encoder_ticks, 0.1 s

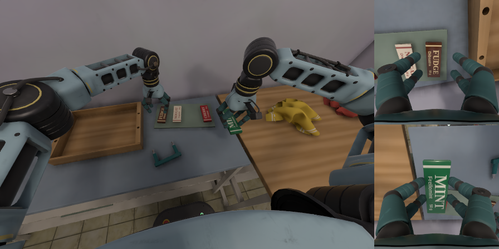R joints 99 68 -85 127 100 -98 -30, 377 -236 159, 1 0 -100, 1 100 0, 37, tips 19 -26 130, 19 27 131, -19 26 130, -19 -27 131. L joints 98 6 -104 55 -76 85 123, 568 31 91, -2 1 -100, 24 97 0, 55, tips 19 35 131, 19 -35 131, -19 -35 131, -19 35 131. Torso joints 599. Base. Camera 127 -18 511, 60 -12 -79, -21 -98 0
3170,2819,1086,3490,3188,928,1711,37,19,-26,130,19,27,131,-19,26,130,-19,-27,131,3161,2111,866,2669,1188,3012,3449,55,19,35,131,19,-35,131,-19,-35,131,-19,35,131,599,0,0,2048

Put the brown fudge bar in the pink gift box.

3172,2839,1092,3507,3198,922,1707,22,19,-18,128,19,11,126,-19,17,128,-19,-15,127,3153,2085,866,2628,1183,3006,3431,55,19,36,131,19,-36,131,-19,-36,131,-19,36,131,599,0,0,2048
